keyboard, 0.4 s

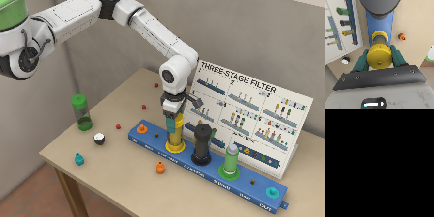R 16 848 850, 0 100 0, -40 0 -91, 59. Base. Camera 1002, -2 68 74, 100 3 0

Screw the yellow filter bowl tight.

> a1 r1 s1 z15
